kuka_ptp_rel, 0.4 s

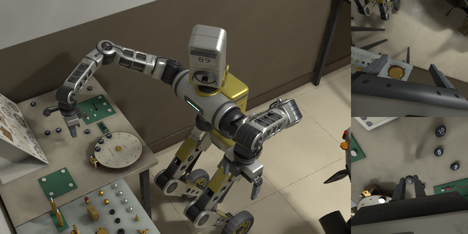R joints 116 42 -117 77 -70 86 41, 524 -286 62, 0 0 -100, -20 -98 0, 22. L joints 0 143 4 67 140 -111 -11, 325 466 334, 0 0 -100, 0 100 0, 110. Torso joints 235. Base. Camera 1021 1009 1469, -45 -55 -70, -78 62 1

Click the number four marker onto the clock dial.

R: PTP_REL {A1 1.92, A2 3.63, A3 5.09, A4 11.97, A5 -1.32, A6 3.61, A7 -33.45}
R: GRIP(0.1)
L: PTP_REL {A1 -0.13, A2 0.07, A3 0.06, A4 -0.29, A5 0.03, A6 -0.15, A7 -0.12}
SET_torso({t1 -0.9})
